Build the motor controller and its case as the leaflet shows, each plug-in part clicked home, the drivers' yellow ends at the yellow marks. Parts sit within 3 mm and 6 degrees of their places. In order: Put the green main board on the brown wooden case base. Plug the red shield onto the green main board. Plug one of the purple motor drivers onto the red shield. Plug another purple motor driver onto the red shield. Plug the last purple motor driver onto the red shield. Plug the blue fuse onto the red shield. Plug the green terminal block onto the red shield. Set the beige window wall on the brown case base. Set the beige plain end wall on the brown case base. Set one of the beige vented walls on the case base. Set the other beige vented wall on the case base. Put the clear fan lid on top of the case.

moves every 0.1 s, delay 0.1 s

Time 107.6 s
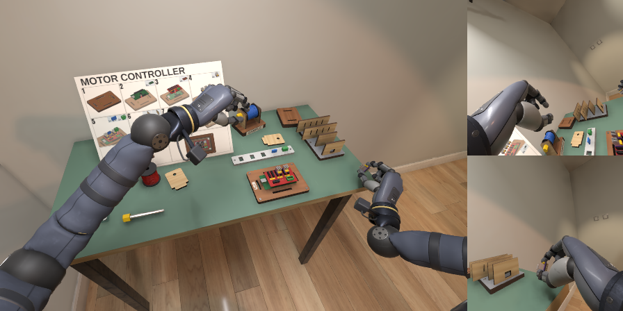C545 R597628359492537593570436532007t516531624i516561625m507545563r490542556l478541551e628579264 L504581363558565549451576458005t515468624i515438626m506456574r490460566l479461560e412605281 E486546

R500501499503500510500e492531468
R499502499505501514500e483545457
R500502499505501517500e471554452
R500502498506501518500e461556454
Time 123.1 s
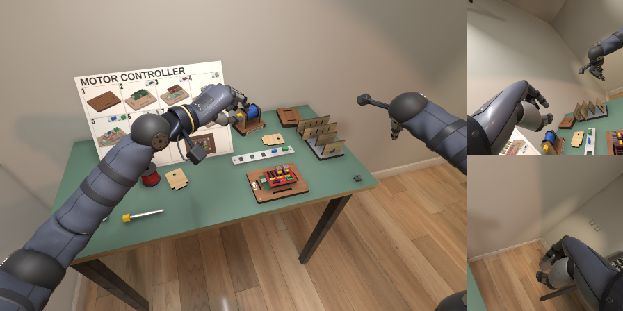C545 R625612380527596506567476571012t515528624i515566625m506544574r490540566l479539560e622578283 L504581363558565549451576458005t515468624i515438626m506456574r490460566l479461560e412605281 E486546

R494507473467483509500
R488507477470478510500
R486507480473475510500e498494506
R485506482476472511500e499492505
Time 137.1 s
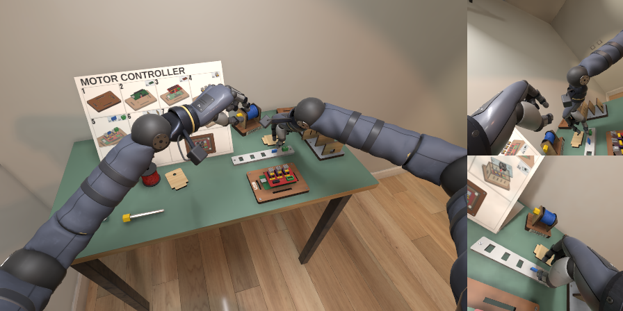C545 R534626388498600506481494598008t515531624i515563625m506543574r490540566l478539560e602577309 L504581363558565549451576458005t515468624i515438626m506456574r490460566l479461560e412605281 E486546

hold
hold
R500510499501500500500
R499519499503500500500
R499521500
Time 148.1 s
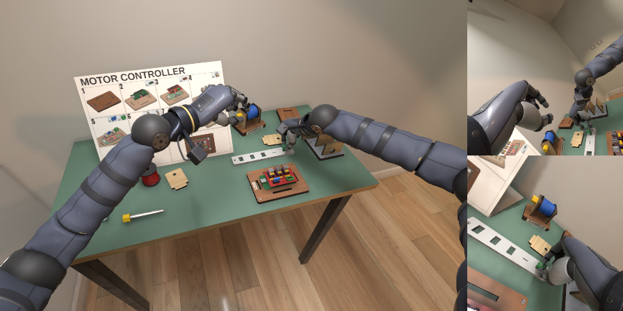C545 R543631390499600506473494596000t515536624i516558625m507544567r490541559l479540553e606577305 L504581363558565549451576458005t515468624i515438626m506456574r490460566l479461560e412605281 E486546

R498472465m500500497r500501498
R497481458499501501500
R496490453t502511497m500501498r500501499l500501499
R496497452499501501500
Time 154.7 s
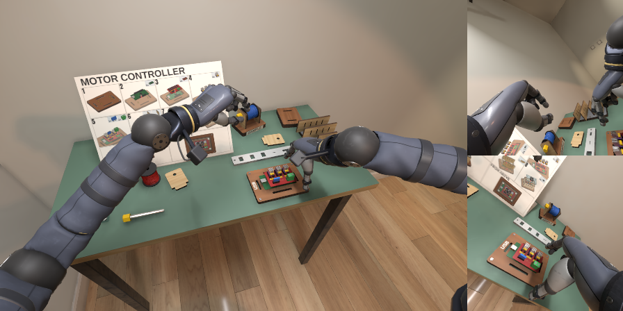C545 R541619351497600505474494596093t515491624i520603625m504595626r490540566l479539560e622568288 L504581363558565549451576458005t515468624i515438626m506456574r490460566l479461560e412605281 E486546

hold
R500499500500500499500t500504501i500496501m500496500
R502494502500500498500t500512501i500488501m500488500e499494503
R505489506501500496500t500513501i500488501m500488500e498495504
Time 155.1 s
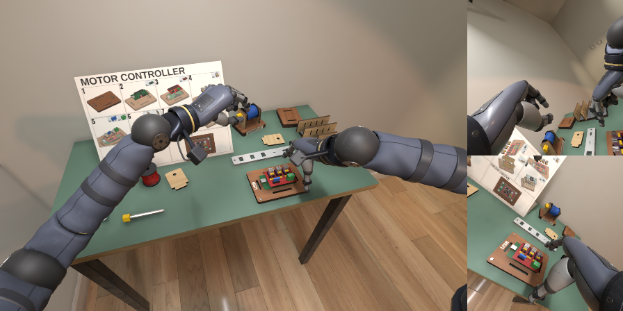C545 R541619351497600505474494596096t515488623i524604625m506605625r490540566l479539560e622568288 L504581363558565549451576458005t515468624i515438626m506456574r490460566l479461560e412605281 E486546

R509488510502500493500t500513500i500492499m500488500e497498505
R511491512503500490500t500512500i500492499m500488500e496500507
R512493514503500489500t500513500i500490500m500488500
R513496514503500489500t500514500i500488500m500488500
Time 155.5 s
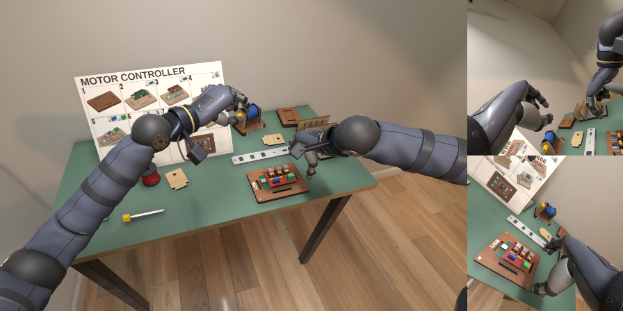C545 R545614355507599508474494596070t515505624i524591625m506589625r490540566l479539560e621567290 L504581363558565549451576458005t515468624i515438626m506456574r490460566l479461560e412605281 E486546

R514497514503500489500t500512500i500488500m500488500
R513497514503500489500t500510500i500488500m500488500
R513498514503500489500t500509500i500488500m500488500
R513499515504500489500t500509500i500489500m500495500
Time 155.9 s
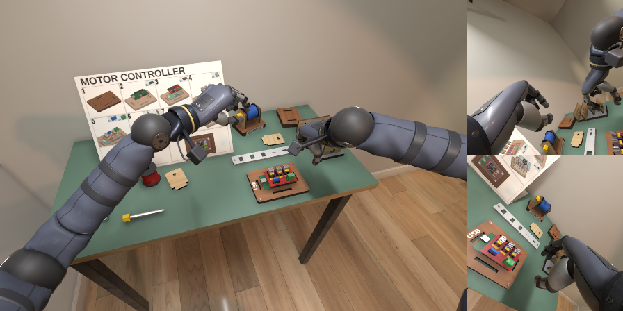C545 R552612361523596512473495596040t515520624i524576626m506574625r490540566l479539560e619567293 L504581363558565549451576458005t515468624i515438626m506456574r490460566l479461560e412605281 E486546

R513500515504500489500t500504500i500494500m500495500
R513500514503500489500t500503500i500496500m500497500
R514501514503501488500m500498500
R514502514503500488500t501506499i500496499m500497499r500500498l500500499
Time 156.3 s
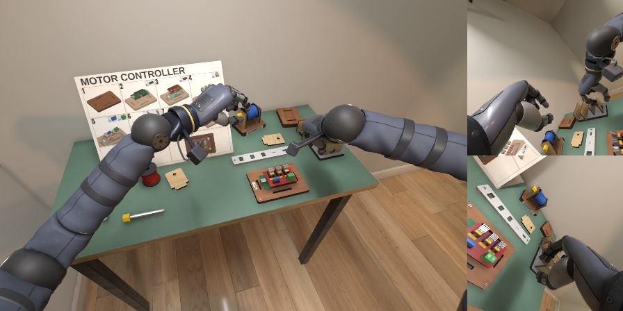C545 R559612368539591517472495596024t515527624i524566626m506566626r490540566l479539560e617568296 L504581363558565549451576458005t515468624i515438626m506456574r490460566l479461560e412605281 E486546

R513502514503500489500t500501500i500499500m500499500r500500499l500501500
R513502514504500489500t500501500l500500501
R513504514504500489500i500502500r500500501l500500501
R514505515503500489500i500501500
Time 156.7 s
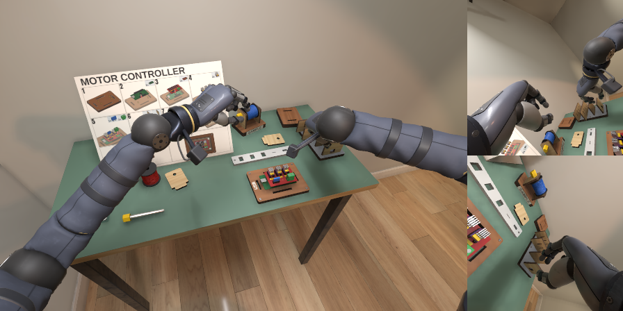C545 R565613374554582520471495596020t515529624i524564626m506565625r490540565l479539559e615569298 L504581363558565549451576458005t515468624i515438626m506456574r490460566l479461560e412605281 E486546

R514506515503500489500
R513508514503500489500
R511511512503500490500
R510513509502500492500e496502504
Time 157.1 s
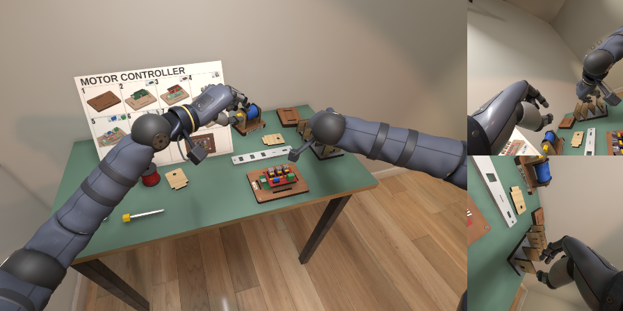C545 R572615381567570524471496595021t515529624i524565625m506565625r490540566l479539560e613572300 L504581363558565549451576458005t515468624i515438626m506456574r490460566l479461560e412605281 E486546

R506513506
R502510502501500499500
R500507499
hold
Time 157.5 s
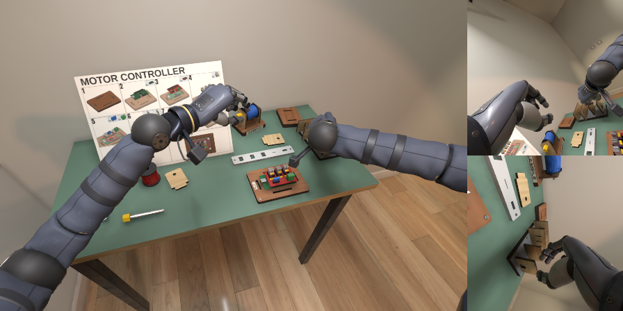C545 R575620383572565525470496595021t515529624i524565625m506565625r490540566l479539560e611573301 L504581363558565549451576458005t515468624i515438626m506456574r490460566l479461560e412605281 E486546

hold
hold
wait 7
R506508503500500499500
R511515506
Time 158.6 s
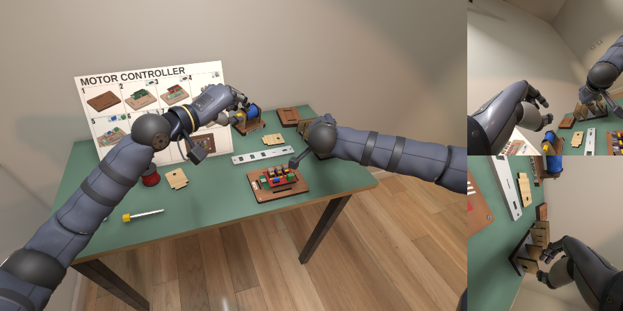C545 R575621383572565525470496595021t515529624i524565625m506565625r490540566l479539560e611573301 L504581363558565549451576458005t515468624i515438626m506456574r490460566l479461560e412605281 E486546

R513516506
R512512504t500504500i500495500m500495500
R508507502t500505500
R503503501i500494500m500494500
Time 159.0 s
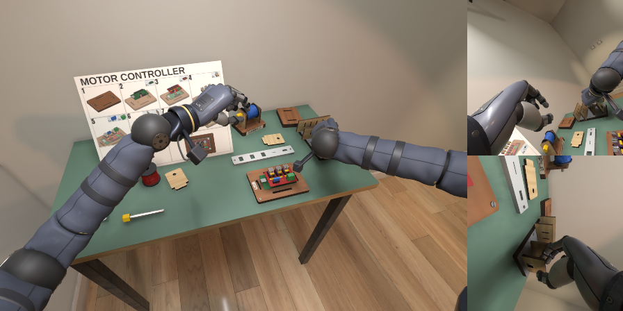C545 R580627386573564525471497596019t515530624i524564626m506564626r490540566l479539560e612574300 L504581363558565549451576458005t515468624i515438626m506456574r490460566l479461560e412605281 E486546

Rt500504500i500494500m500494500
Rt500504500i500494500m500494500
Rt500504500i500494500m500494500
R500500499t500504500i500494500m500494500
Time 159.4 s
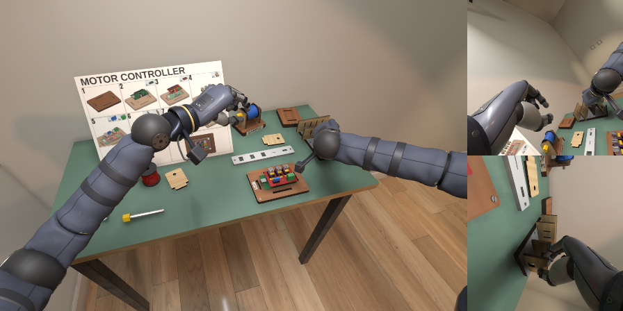C545 R581628386573564525471496595006t515535624i524556626m506556626r490540566l479539560e612575300 L504581363558565549451576458005t515468624i515438626m506456574r490460566l479461560e412605281 E486546

Rt500504499i499498499m500498499
Rt501511496i498495497m500496497r500500498l500500498
Rt502517493i498493495m499494495r500500497l501500497
Rt502518493i498492496
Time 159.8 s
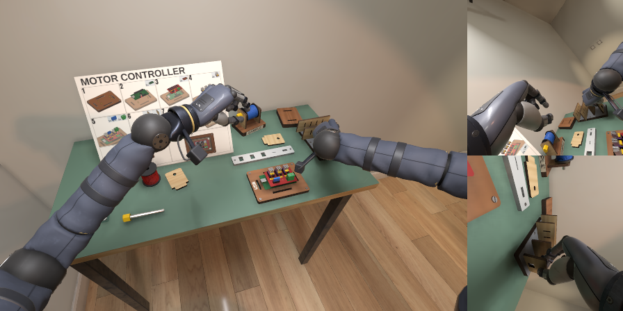C545 R581628386572564525470496595003t515536625i524553627m506553626r490540566l479539560e612575300 L504581363558565549451576458005t515468624i515438626m506456574r490460566l479461560e412605281 E486546

Rt502518494i498490496m499491496r500500497l501501497
Rt502517494r500500497
R500498500l500500498
R500489500r500500497l500500498
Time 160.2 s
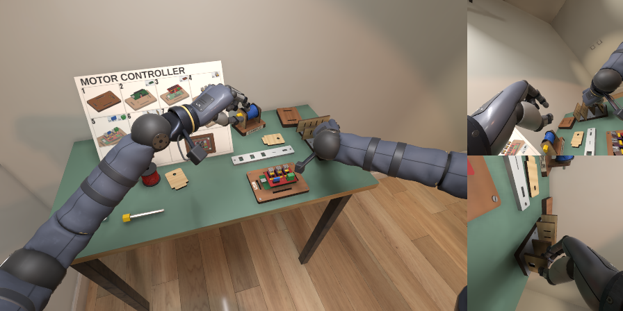C545 R581628386573564525470496595001t515538624i524554626m506553625r491540562l479540556e612575300 L504581363558565549451576458005t515468624i515438626m506456574r490460566l479461560e412605281 E486546

R499478499500499500500
R494469496500496500500r499500497l500501498
R487466492500491500500
R480474488499486499500r500501498l500501498
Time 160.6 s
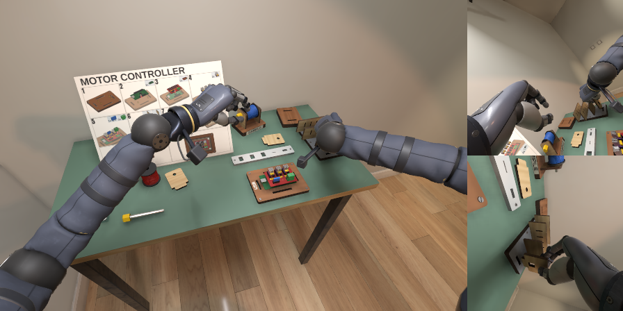C545 R580621385572564526469496595001t515538624i524553626m506553625r491540559l479540554e614572299 L504581363558565549451576458005t515468624i515438626m506456574r490460566l479461560e412605281 E486546

R477483485499483499500
R476489484499482500500
R476492485500482500500r499501499l500501499
R476494485500482500500
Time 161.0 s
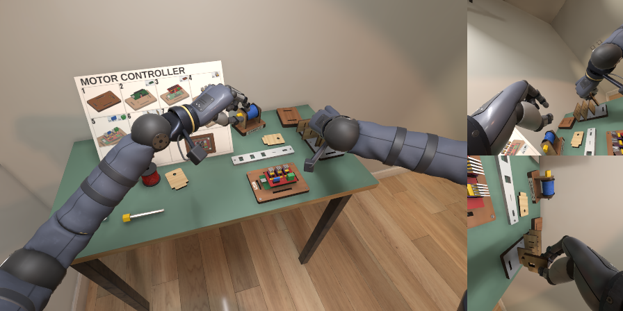C545 R571611381565564540449498586001t515538624i524553626m506553625r490541557l478541552e618568294 L504581363558564549451576458005t515468624i515438626m506456574r490460566l479461560e412605281 E486546

R475495484499482500500
R475496484499482500500r500502499e506492492
R476497485500482500500
R476498485500482500500
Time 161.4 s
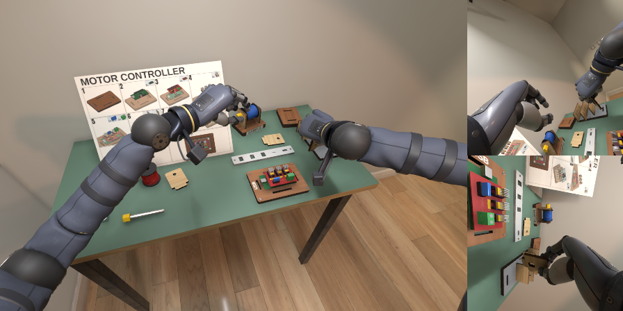C545 R559609374550564558425498566001t515538624i524553626m506553625r490542556l478542551e621565290 L504581363558564549451576458005t515468624i515438626m506456574r490460566l479461560e412605281 E486546

R476500485499482500500
R476500485499482500500
R477500485499481500500
R477500485499481500500
